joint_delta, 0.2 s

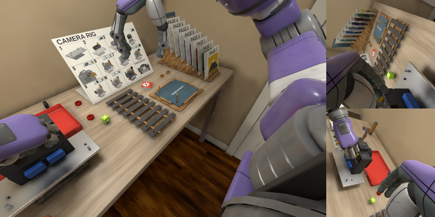R joints 123 81 -49 120 111 -90 6, 387 -271 320, 0 0 -100, 76 65 0, 59, tips 15 9 124, 21 84 125, 4 84 125, -13 84 121. L joints 127 42 -92 127 63 -47 -6, 475 -15 167, 58 -4 -81, 4 100 -2, 13, tips 15 -33 124, 23 -61 126, 6 -59 124, -10 -40 66. Torso joints 369. Base. Head -50 43. Camera 156 -64 434, 47 -56 -68, -77 -64 0

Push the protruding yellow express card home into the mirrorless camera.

R500500500499499500499499t500500500i500500500m500500500r500500500 L502501505511492489515502t500500500i500501500m500496502r500500500 B500500500
